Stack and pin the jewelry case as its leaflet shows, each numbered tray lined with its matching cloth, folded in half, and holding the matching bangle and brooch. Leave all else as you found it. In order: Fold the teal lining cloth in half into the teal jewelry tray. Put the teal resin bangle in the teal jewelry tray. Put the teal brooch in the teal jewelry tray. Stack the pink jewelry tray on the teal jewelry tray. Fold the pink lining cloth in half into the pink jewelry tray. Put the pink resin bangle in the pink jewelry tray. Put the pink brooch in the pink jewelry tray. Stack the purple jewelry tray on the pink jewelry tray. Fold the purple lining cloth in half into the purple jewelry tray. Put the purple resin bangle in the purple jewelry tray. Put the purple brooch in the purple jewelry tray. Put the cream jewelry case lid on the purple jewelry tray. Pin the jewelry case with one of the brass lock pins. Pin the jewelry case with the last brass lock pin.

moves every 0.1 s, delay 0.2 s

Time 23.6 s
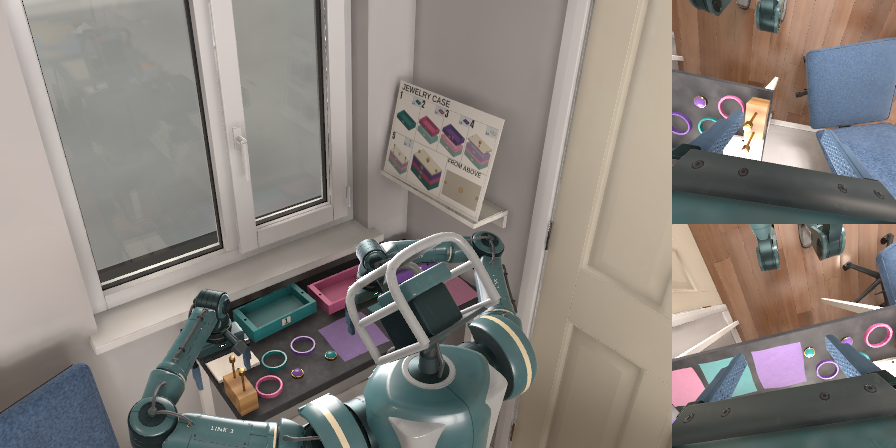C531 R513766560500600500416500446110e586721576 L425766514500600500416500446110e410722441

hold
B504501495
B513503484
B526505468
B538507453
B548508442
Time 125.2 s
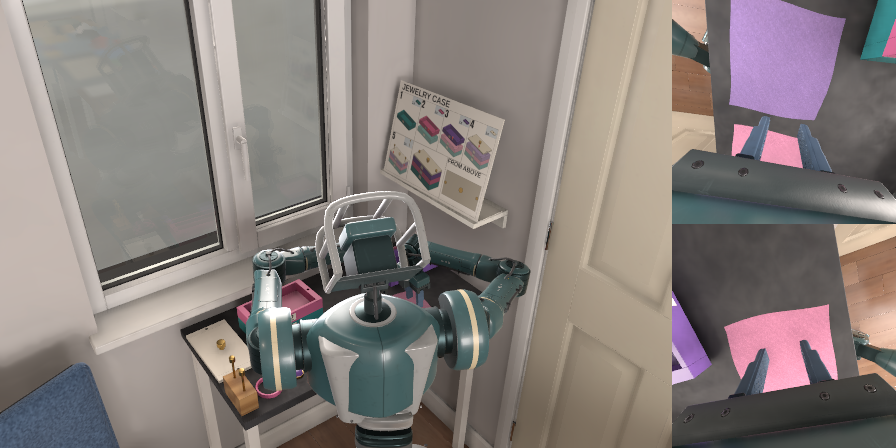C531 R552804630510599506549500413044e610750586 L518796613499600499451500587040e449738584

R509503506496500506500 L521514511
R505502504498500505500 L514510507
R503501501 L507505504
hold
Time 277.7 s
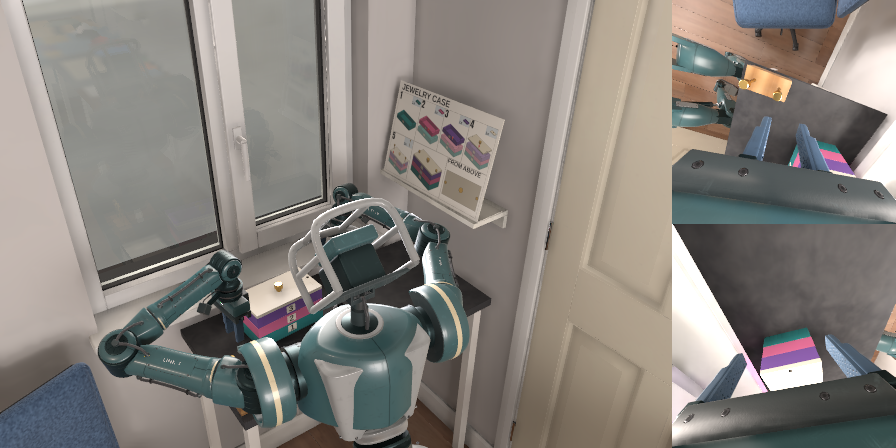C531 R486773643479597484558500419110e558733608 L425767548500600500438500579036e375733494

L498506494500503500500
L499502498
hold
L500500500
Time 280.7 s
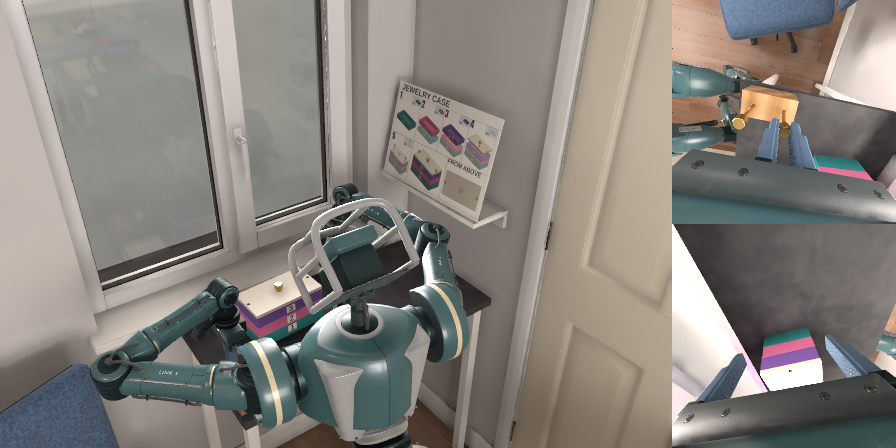C531 R486773643479597485558500419110e557733608 L424781543500600500445500584015e374737488

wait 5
R500499500 L500499500
hold
R500498500 L500498500
L500498500
R500498500 L500498500
R500498500e500497500 L500498500e500497499
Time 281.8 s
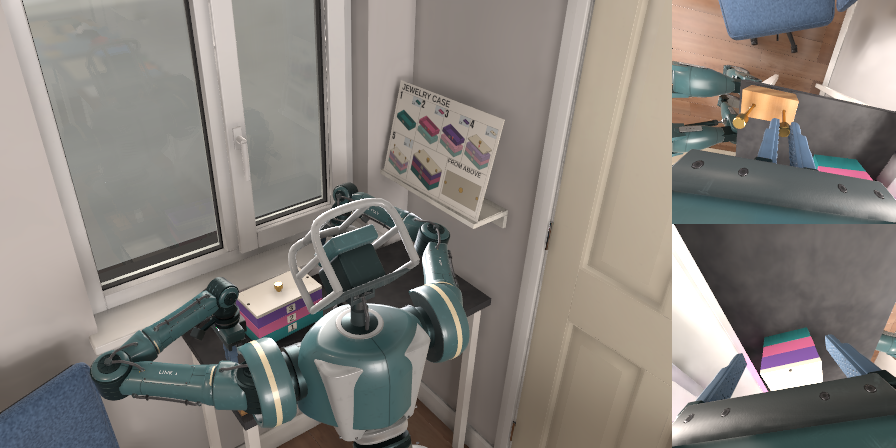C531 R486772643479597485558500419110e557733608 L424780543500600500446500584015e374737488

R500498500e500496500 L500498500e499496500
R500498500 L500498500
R500498500e500498500 L500497500e500497500
R500498500e500497500 L500497500e500497500
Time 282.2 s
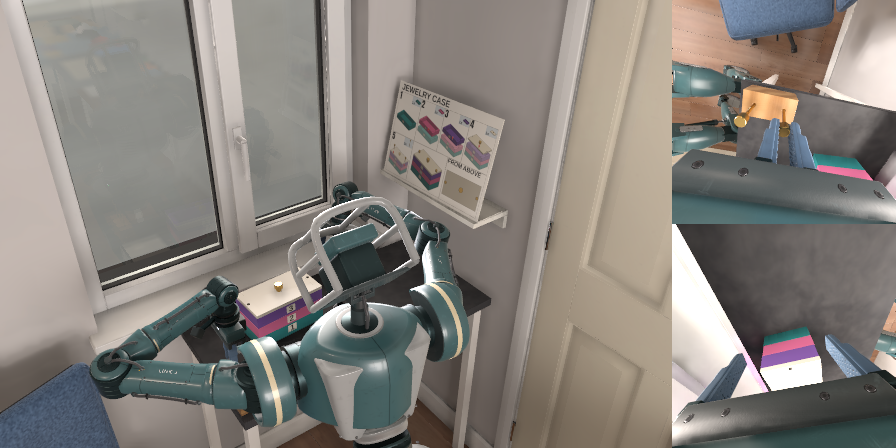C531 R486771643479597485558500419110e557732608 L424779543500600500445500584015e374736488

R500496500e500496500 L500497500e500497500
R500496500 L500497500e500496500
R500497500 L500496500
R500497500e500497500 L500496500e500497500
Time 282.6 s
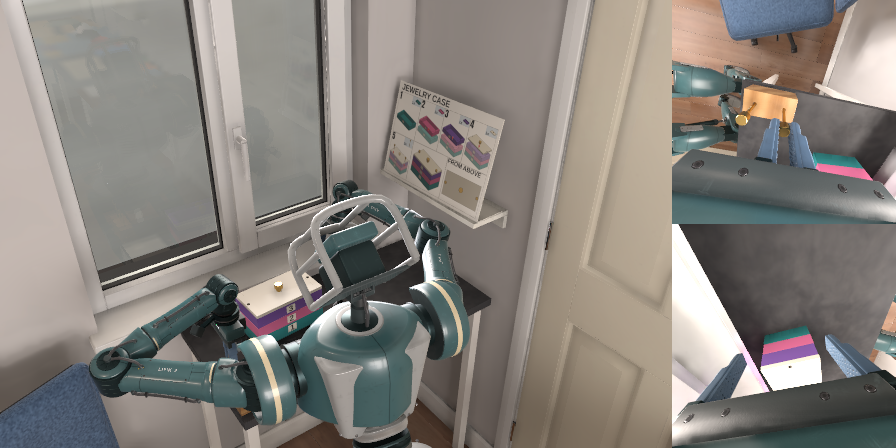C531 R486770643479597485558500419110e557731608 L424778543500600500445500584015e374735488

R500496500e500497500 L500496500e500496500
R500495500e500496500 L500496500e500496500
R500497500e500496500 L500496500e500496500
R500496500e500495500 L500496500e500496500
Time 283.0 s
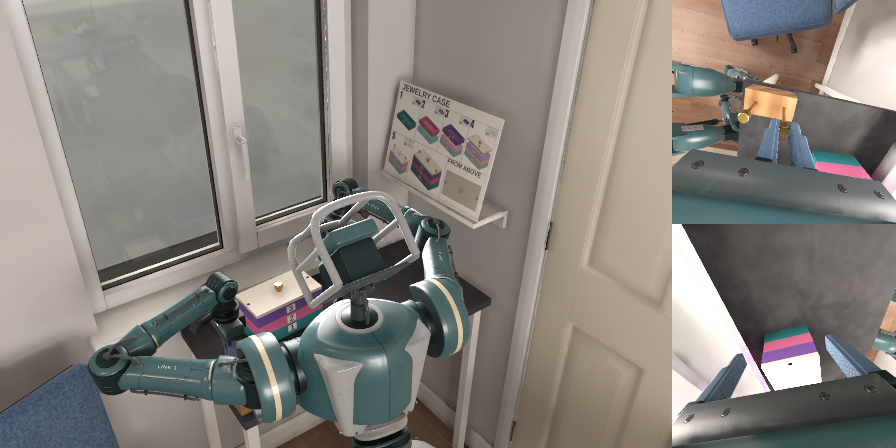C531 R486768643479597485558500419110e557729608 L424776543500600500445500584015e374733488

R500495500e500495500 L500495500e500495500
R500495500e500495500 L500495500e500495500
R500496500e500496500 L500495500e500495500
R500496500e500495500 L500495500e500495500
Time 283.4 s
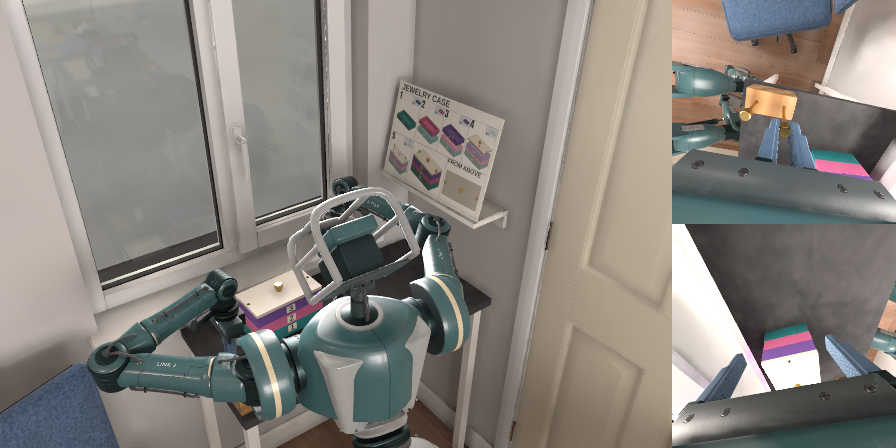C531 R486766643479597485558500419110e557727608 L424774543500600500446500584015e374731488

R500495500 L500495500e500495500
R500494500 L500495500e500495500
R500495500 L500495500e500495500
R500495500e500495500 L500494500e500494500
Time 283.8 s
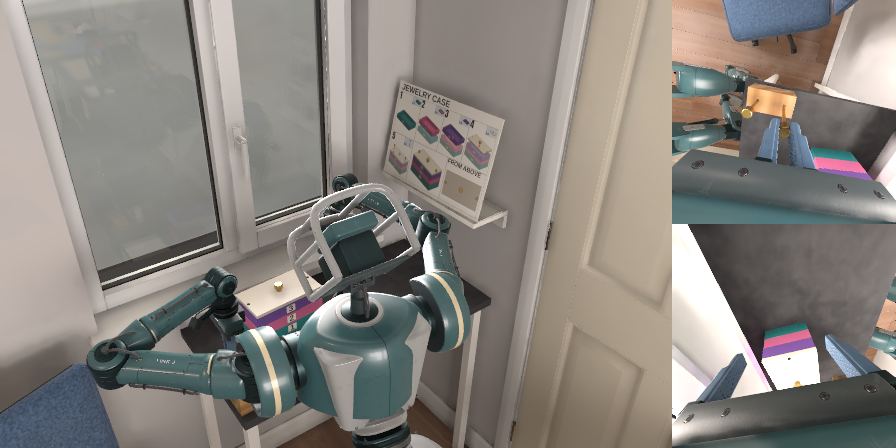C531 R486764643479597485558500419110e557725608 L424772543500600500446500584015e374729488

R500495500e500495500 L500494500e500494500
R500494500e500495500 L500495500e500495500
R500494500e500495500 L500495500e500495500
R500495500e500495500 L500494500e500494500
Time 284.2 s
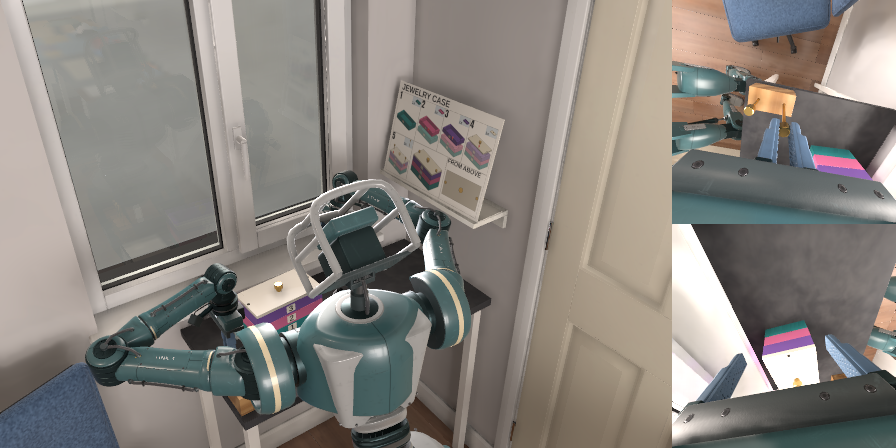C531 R486761643479597485558500419110e557722608 L424770543500600500445500584015e374726488

R500495500e500495500 L500494500e500494500
R500494500e500494500 L500494500e500495500
R500494500e500494500 L500495500e500495500
R500494500e500494500 L500495500e500495500
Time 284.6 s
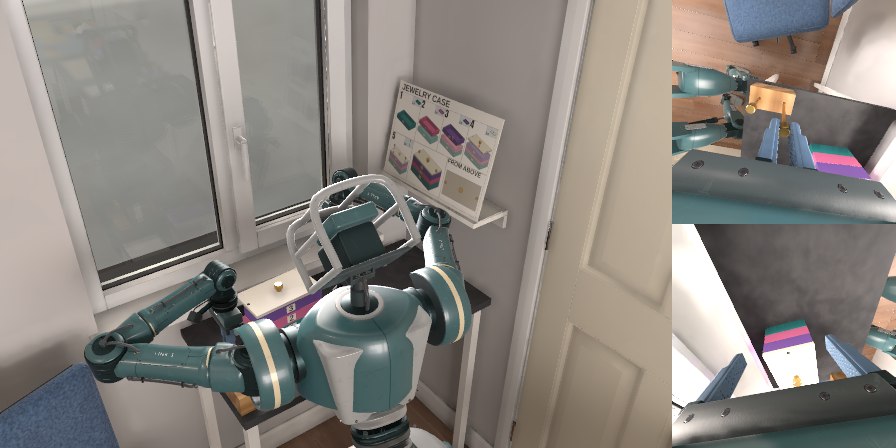C531 R486759643479597484558500419110e557720608 L424767543500600500446500584015e374724488

R500495500e500495500 L500494500e500494500
R500495500e500495500 L500494500e500494500
R500495500e500495500 L500495500e500495500
R500495500e500495500 L500495500e500495500
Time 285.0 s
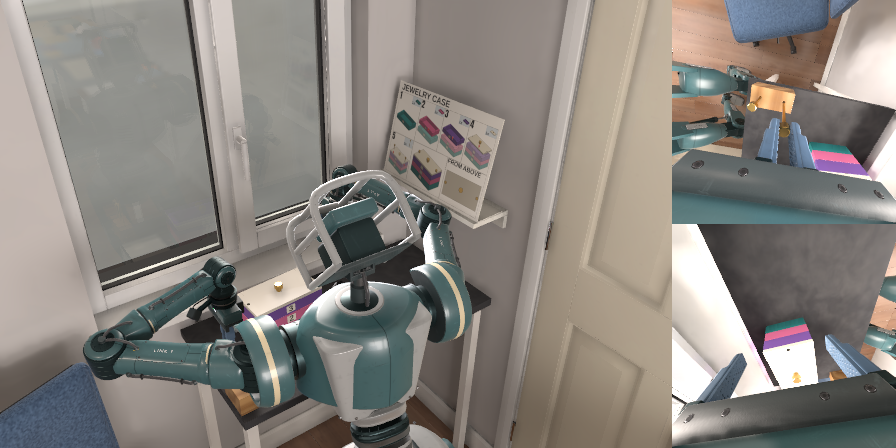C531 R486757643479597485558500419110e557717608 L424765543500600500446500584015e374721488

R500495500e500495500 L500495500e500495500
R500495500e500495500 L501495500e500495500
R500495500e500495500 L500495500e500495500
R500495500e500495500 L500495500e500495500
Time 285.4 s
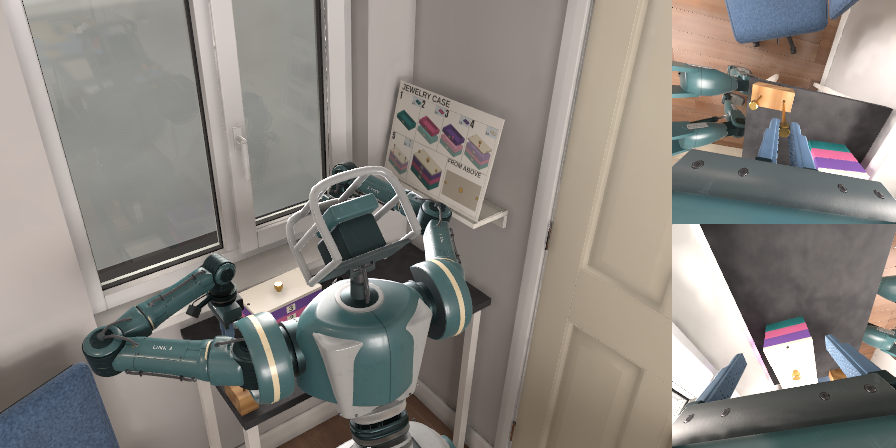C531 R486755643479597485558500419110e557715608 L424763543500600500445500584015e374719488

R500495499e500495500 L500495500e499495500
R500496500e500495500 L500495500e500496500
R500496500 L500495500e500495500
R500496500 L500496500
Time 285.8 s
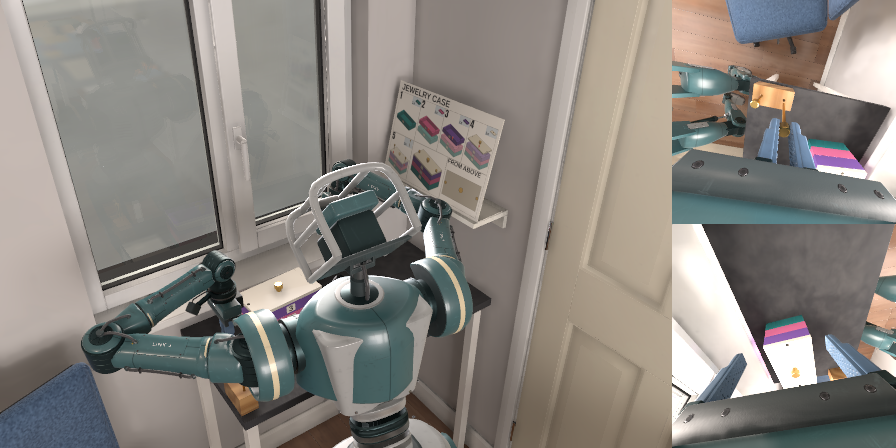C531 R486753643479597485558500419110e557713608 L424761543500600500445500584015e374717488

R500496500 L500496500
R500496500e500497500 L500496500e500496500
R500496500e500496500 L500496500e499495500
R501497500e501496500 L500497500e500496499
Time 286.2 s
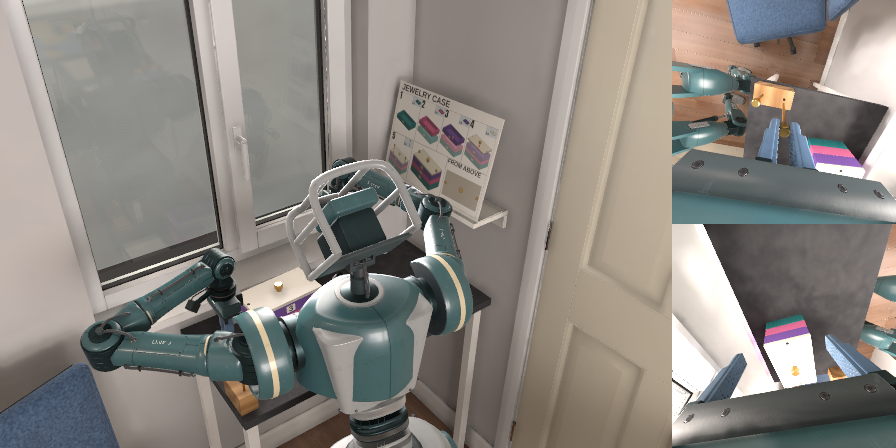C531 R486751643479597485558500419110e557712608 L424759543500600500445500584015e374716488

R500497500 L500497500e500497500
R500496500 L500496500
R500497500e500497500 L500497500e500497500
R500498500 L500498500
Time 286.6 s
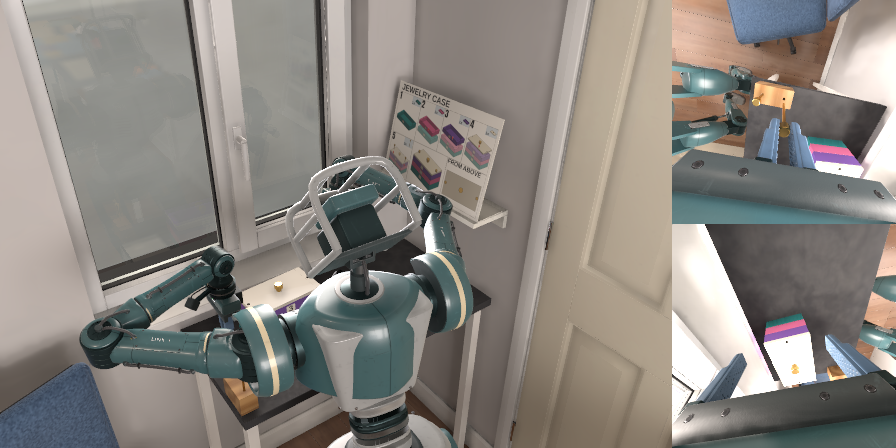C531 R486749643479597485558500419110e558710608 L424758543500600500446500584015e374714488

R500498500 L500498500
R500498500e500498500 L500498500e500498500
L500497500
R500499500
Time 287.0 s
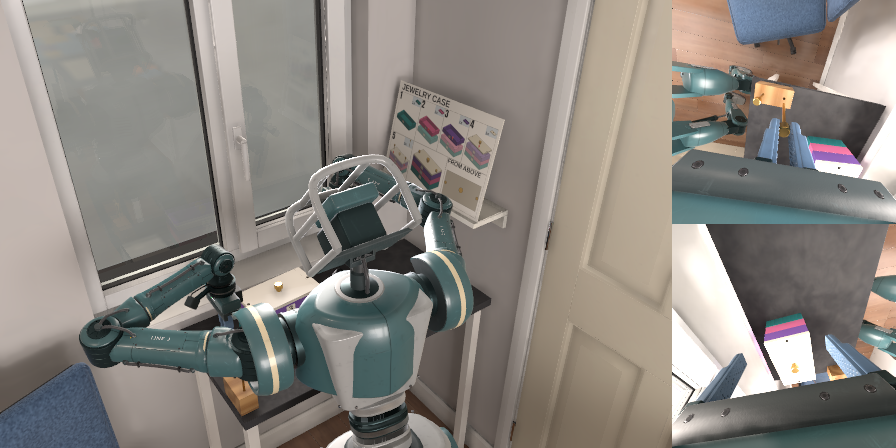C531 R486749643479597485558500419110e557709608 L424757543500600500446500584015e374714488

R500499500 L500499500
Re500498500 Le500498500
L500498500
hold
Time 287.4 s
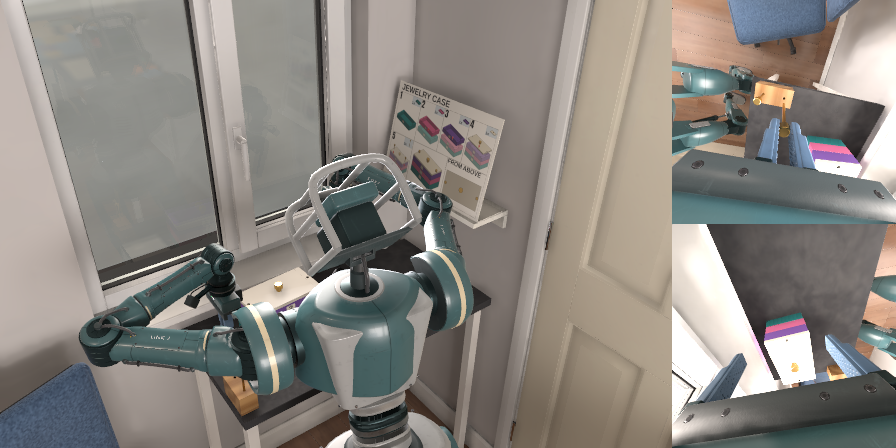C531 R486748643479597485558500419110e557709608 L424756543500600500445500584015e374713488

R500500500
L500500500
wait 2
B500499501
B500494505
B500487511
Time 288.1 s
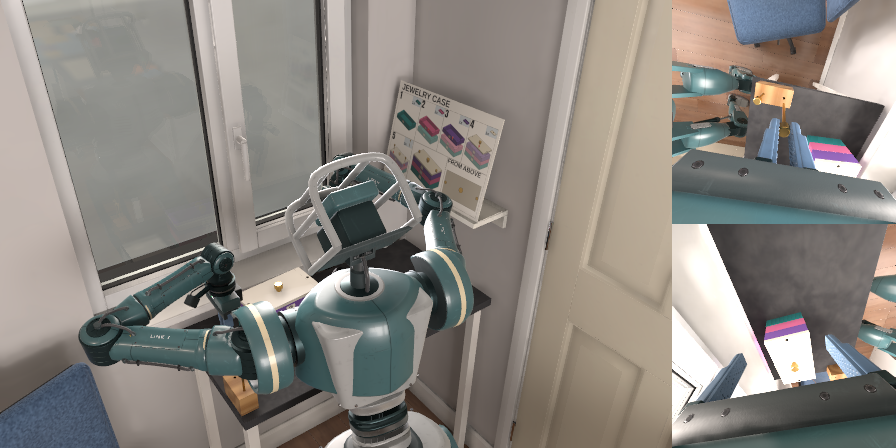C531 R486748643479597485558500419110e557708608 L424756543500600500445500584015e374712488

B500479517
B500473522
B500470525
B500470526
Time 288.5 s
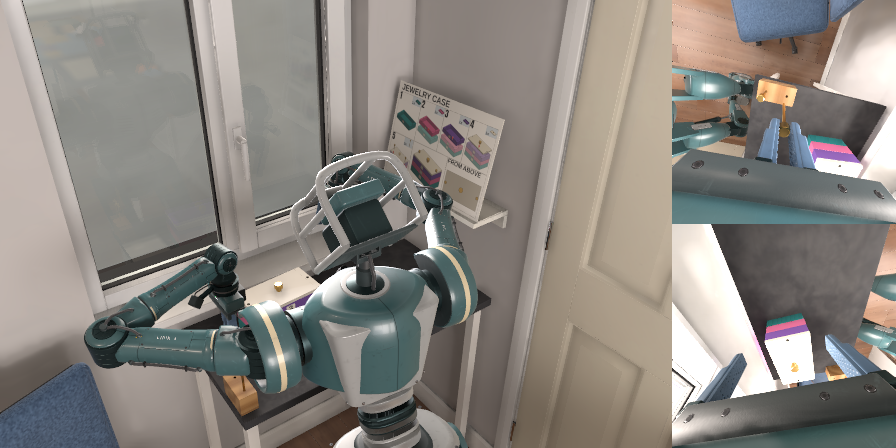C531 R486748645480597484561500421110e559708614 L428756543500600500442500582015e382712485

B500472524
B500476520
B500482515
B500491508
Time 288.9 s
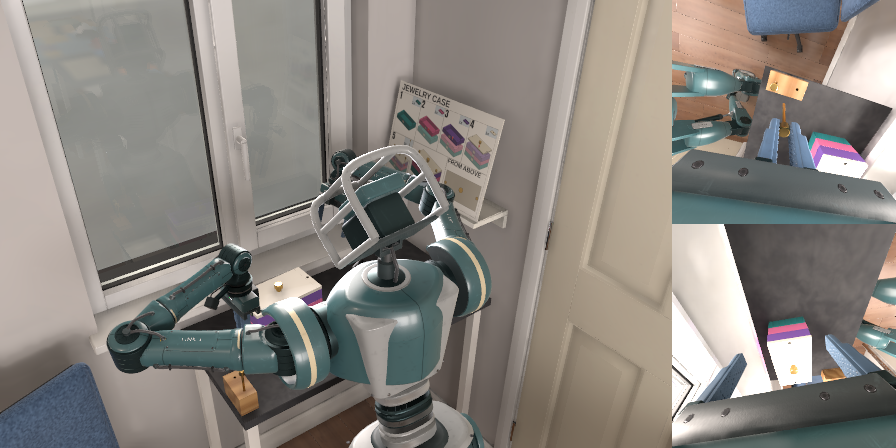C531 R486748649481597482567500426110e561708622 L436756542500600500436500577015e394712482

hold
hold
hold
hold
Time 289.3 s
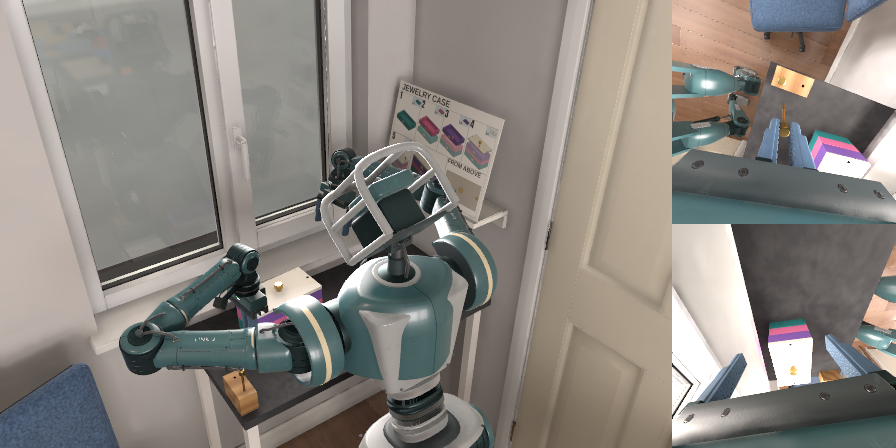C531 R486748650481597482569500427110e562708624 L438756542500600500435500576015e396712481

hold
hold
L501499502
L502498505
L504495512
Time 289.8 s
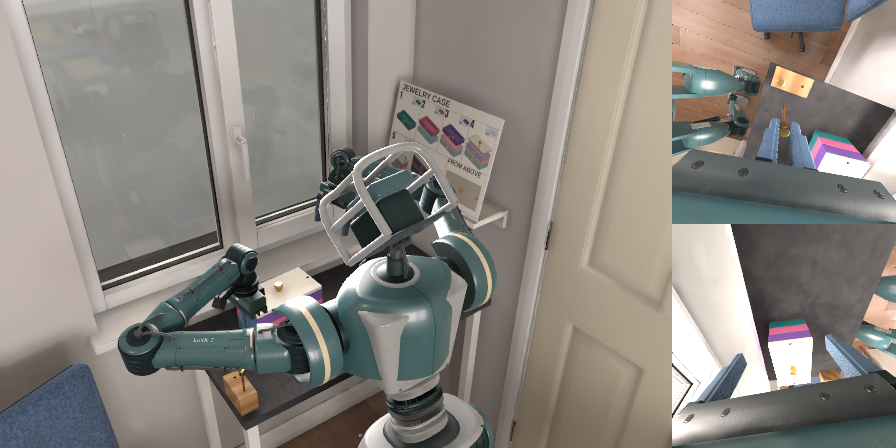C531 R486748650481597482569500427110e562708624 L438756542500600500435500576015e396712481

L507492519500501500500
L509490524
L509490526501501500500
L509490527501501500500
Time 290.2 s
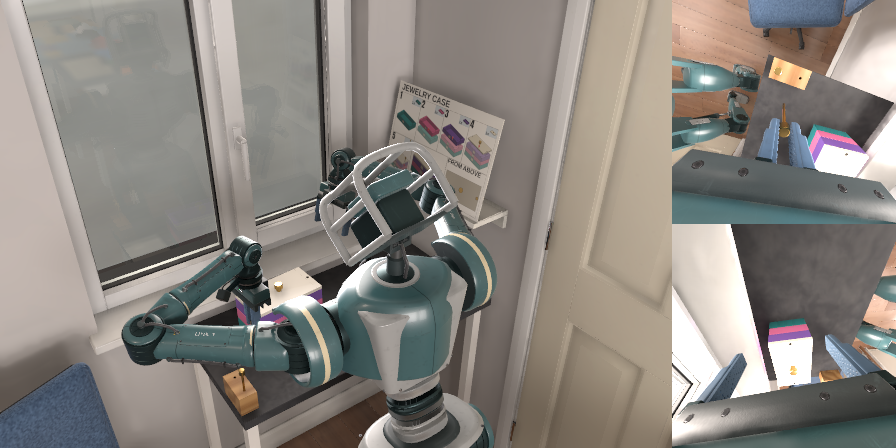C531 R486748650481597482569500427110e562708624 L441753550500600499435500576015e396711491

L510489527
L510490527500501500500
L510492527
L510495527500501500500
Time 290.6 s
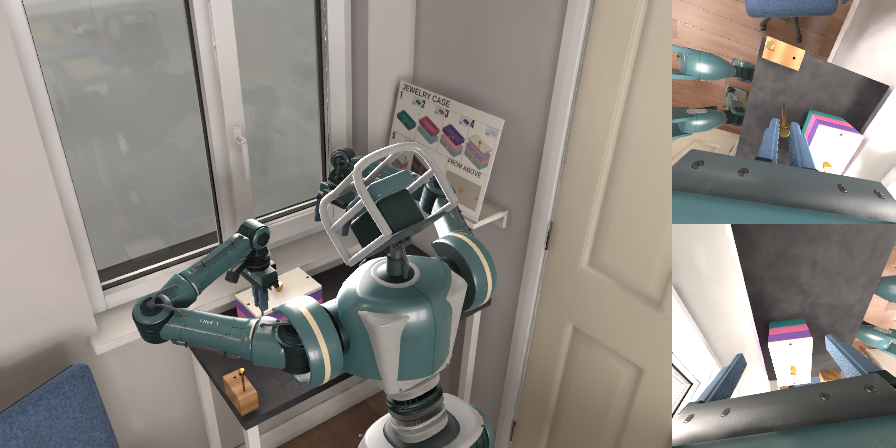C531 R486748650481597482569500427110e562708624 L445748562500600500437500577015e399709504

L510498528501502500500
L511499528
L511500528e512494524
L511499528500501500500
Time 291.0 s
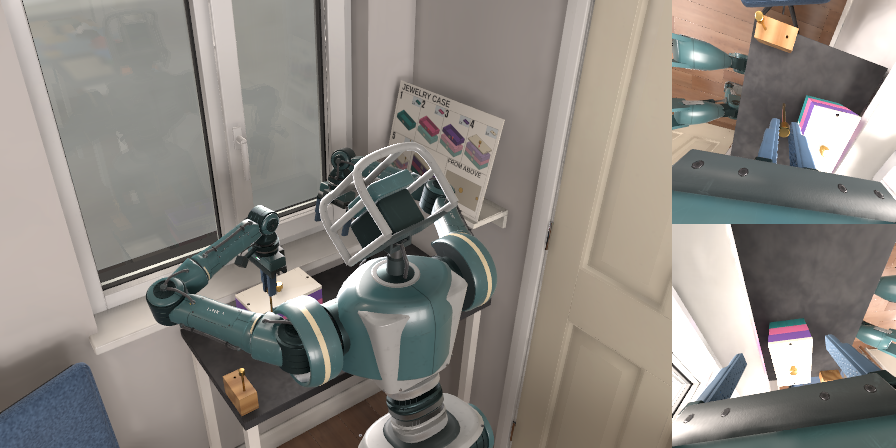C531 R486748650481597482569500427110e562708624 L449747572500600500438500579015e402708513

L511499528
L511499528
L511499528501501500500
L510499528
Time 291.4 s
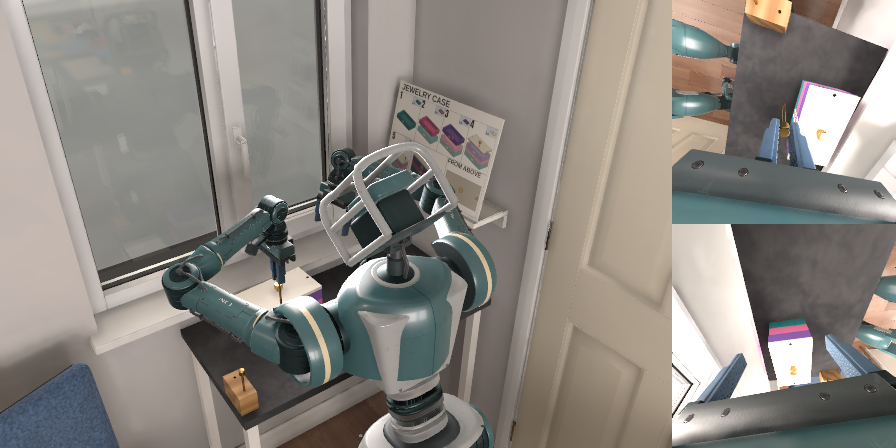C531 R486748650481597482569500427110e562708624 L454747584500600500439500579015e408706524

L510500528500501500500
L511500528500501500500
L511499529501502500500
L511499529
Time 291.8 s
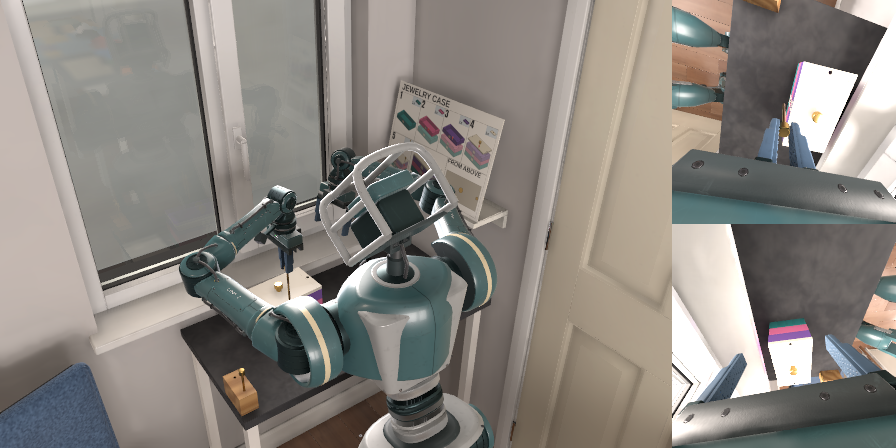C531 R486748650481597482569500427110e562708624 L459746597500600499440501580015e415706534

L511499528
L511499528500501500500
L511499528
L510499528
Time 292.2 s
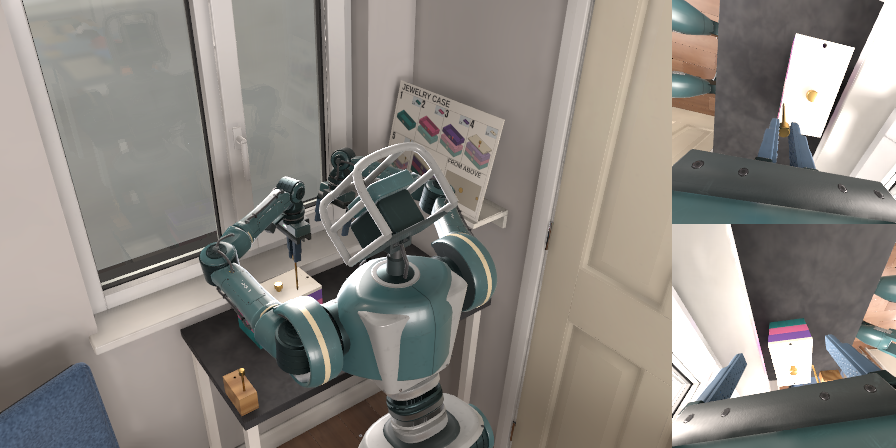C531 R486748650481597482569500427110e562708624 L464746610501600500442501581015e428705546

L509500528501501501500
L507501529
L505502529
L503505524
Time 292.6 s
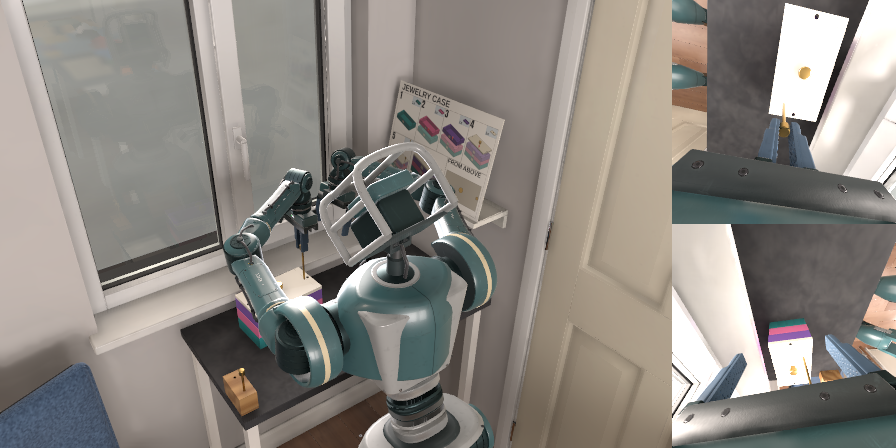C531 R486748650481597482569500427110e562708624 L468746623500600500443500582015e441704554

L502508518
L501508511
L500505504
hold
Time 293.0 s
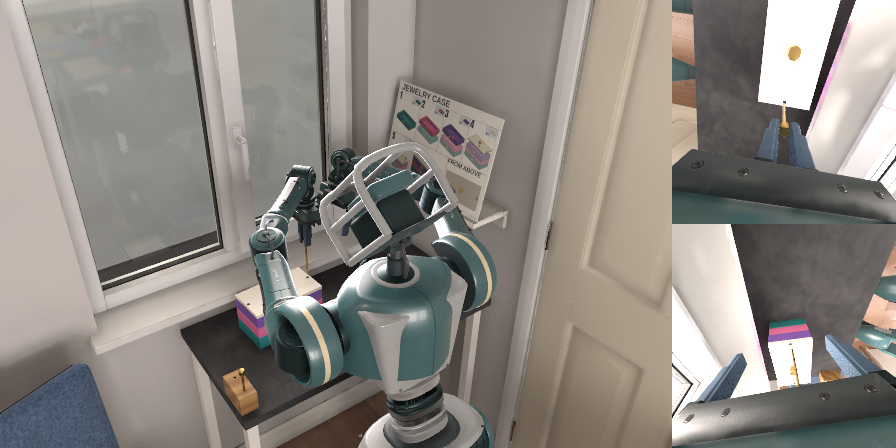C531 R486748650481597482569500427110e562708624 L469749631500600500443500582015e453705558

hold
L500500500
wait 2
L500501499
L500502497
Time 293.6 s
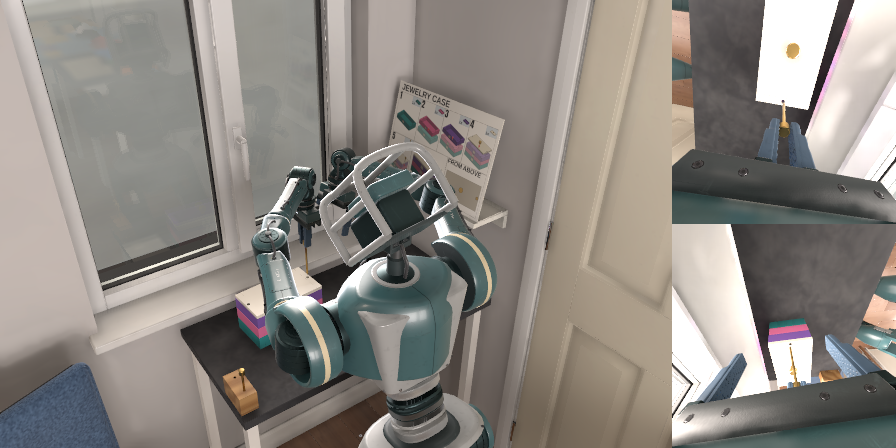C531 R486748650481597482569500427110e562708624 L469750631500600500443500582015e453705558

L500503498
L500503499
L500504500
L499504500
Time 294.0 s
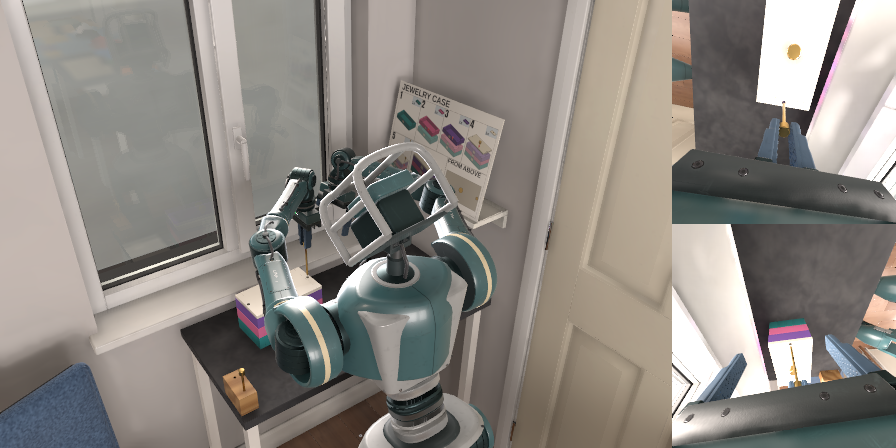C531 R486748650481597482569500427110e562708624 L469751630500600500443500582015e451706558

L499504500
L500504500
L500505500
L500506500
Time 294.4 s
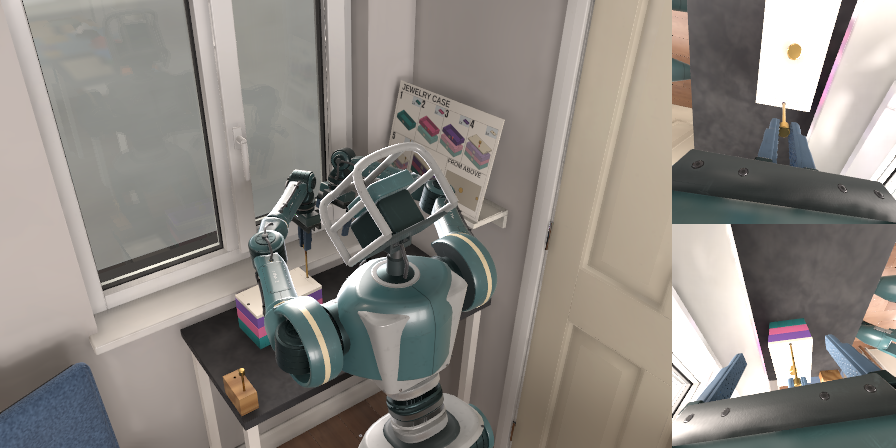C531 R486748650481597482569500427110e562708624 L469753630500600500443500582015e451707558

L500506500
L500505500
L500505500
L500506500e500498501
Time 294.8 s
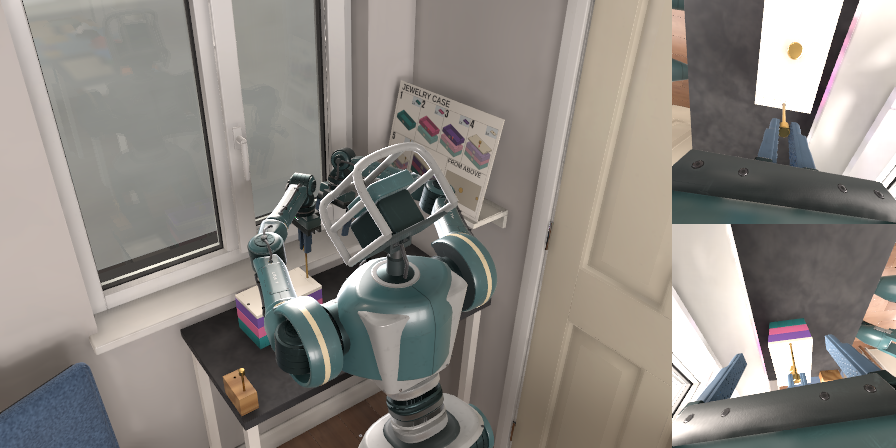C531 R486748650481597482569500427110e562708624 L469755630500600500443500582015e450708558

L500506500e499499500
L500505500
L501506500
L500506500
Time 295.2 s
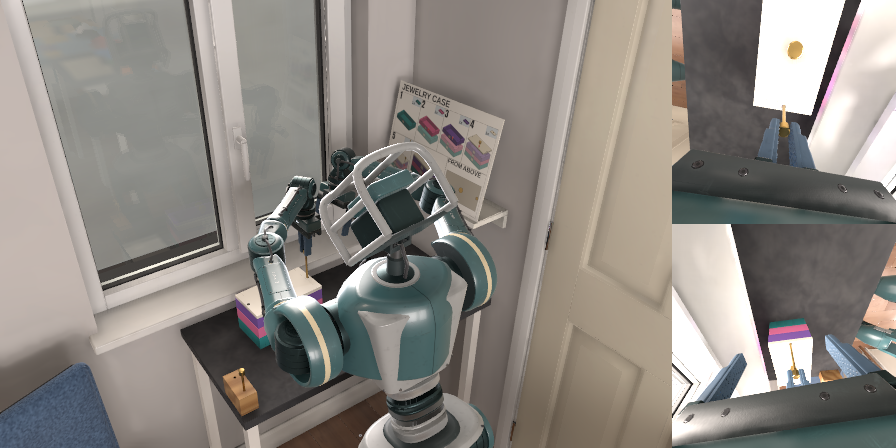C531 R486748650481597482569500427110e562708624 L469757630500600500443500582015e450708557

L500505500
L500505500
L500506500
L500506500
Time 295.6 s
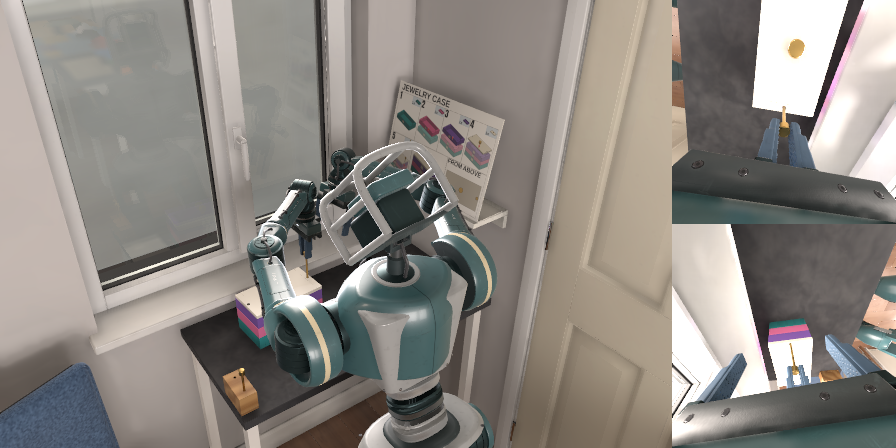C531 R486748650481597482569500427110e562708624 L469760630500600500443500582015e450710557

L500506500
L500505500
L500505500
L500505500
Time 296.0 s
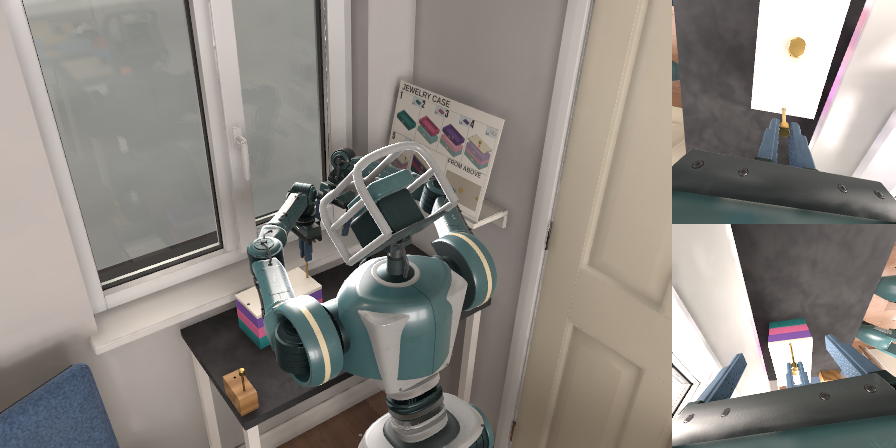C531 R486748650481597482569500427110e562708624 L469763630500600500443500582015e450711557

L500506500
L500506500
L500506500
L500505500
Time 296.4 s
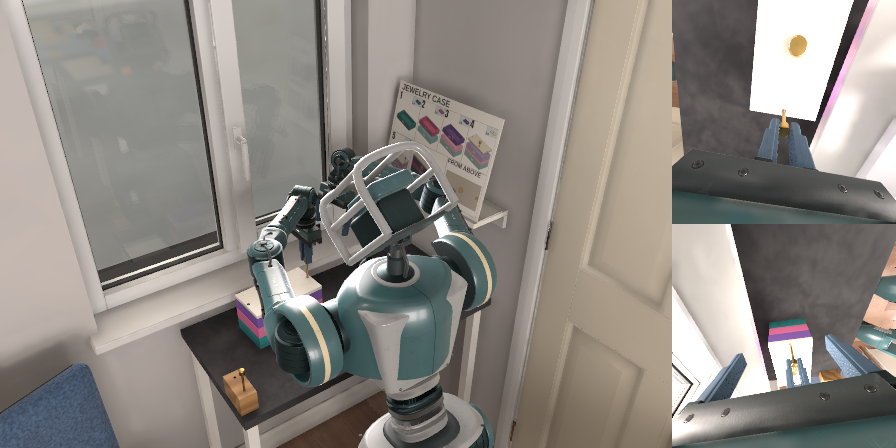C531 R486748650481597482569500427110e562708624 L469765630500600500443500582015e450712557

L500505500
L500505500
L500506500
L500506500
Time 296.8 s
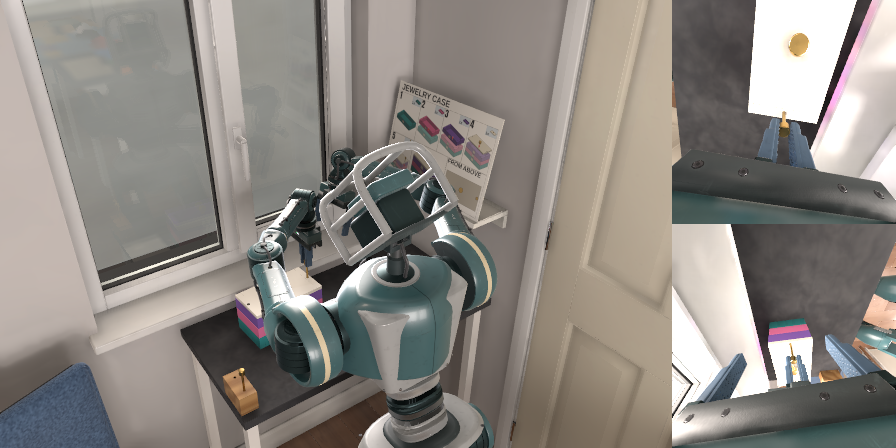C531 R486748650481597482569500427110e562708624 L469768630500600500443500582015e449714557

L500505500
L500505500
L500506500
L500506500
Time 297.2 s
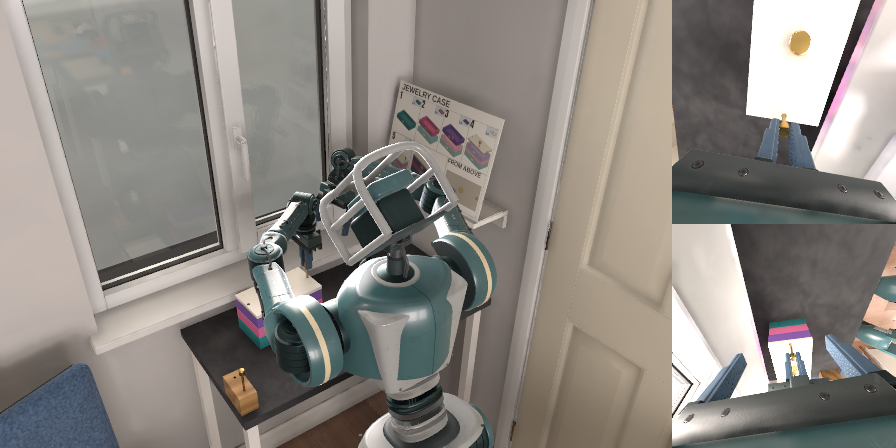C531 R486748650481597482569500427110e562708624 L469770630500600500443500582015e450715557

L500505500
L500505500
L500506500
L500506500
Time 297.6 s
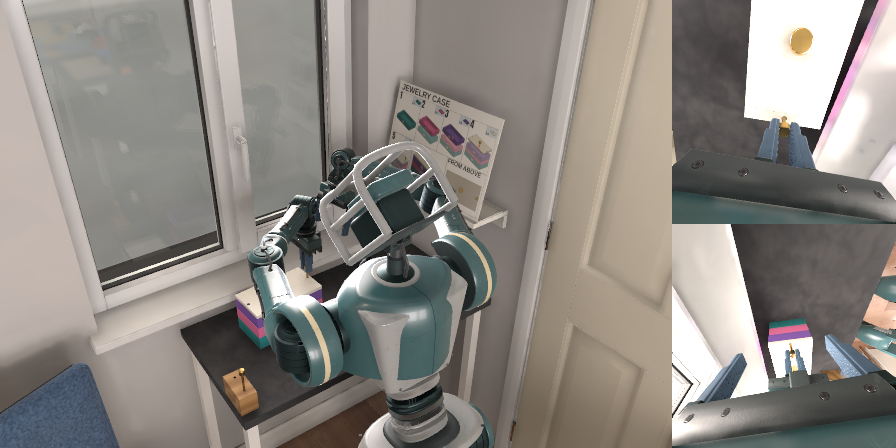C531 R486748650481597482569500427110e562708624 L469772630500600500443500582015e450717557

L500506500
L500505500
L500505500
L500505500
